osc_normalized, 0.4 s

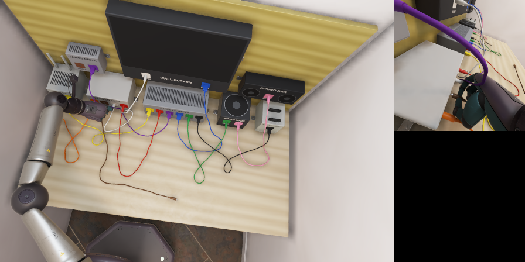R 734 166 49, 33 1 -94, -8 -100 -4, 0, tips 18 36 106, 20 56 108, 7 45 62, -10 43 55, -22 42 50. Base. Camera 308 -183 1158, 33 -7 -94, 11 -99 11

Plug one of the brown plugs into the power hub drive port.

[0.007, 0.004, 0.008, -0.008, -0.052, -0.004, 1.00, -0.003, 0.032, -0.019, 0.003, -0.024, -0.015, 0.000, 0.000, 0.000, 0.000, 0.000, 0.000, 0.000, 0.000, 0.000, 0.000, 0.000, 0.000]
